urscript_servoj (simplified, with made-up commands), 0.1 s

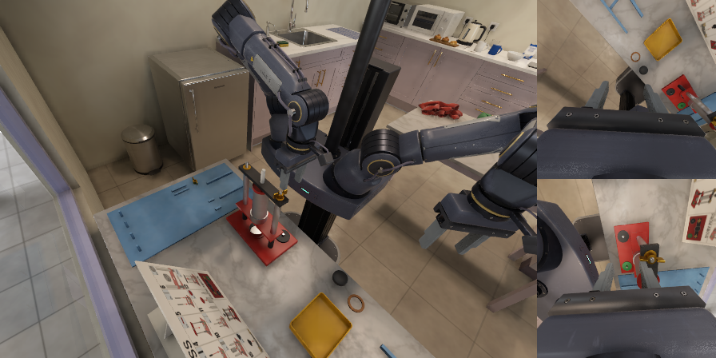R joints -19 44 47 100 -42 73 -3, 314 87 299, 0 0 -100, 100 -6 0, 46. L joints -56 -39 -53 107 -50 98 43, 252 441 366, 0 0 -100, 65 -76 0, 63. Torso joints 590. Base. Camera 712 362 762, -53 -48 -70, -73 67 9
right: servoj([-0.3391, 0.7659, 0.8191, 1.7473, -0.7249, 1.2816, -0.0460])
right: rq_move(149)
left: servoj([-0.9829, -0.6725, -0.9324, 1.8754, -0.8808, 1.7184, 0.7582])
left: rq_move(109)
set_torso([0.590])
set_base([0.000, 0.000, 0.0000])

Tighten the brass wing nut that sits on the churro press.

right: servoj([-0.3742, 0.8169, 0.8275, 1.6912, -0.7480, 1.3093, -0.1332])
left: servoj([-0.9840, -0.6721, -0.9341, 1.8747, -0.8811, 1.7179, 0.7577])
set_base([0.000, 0.000, -0.0002])
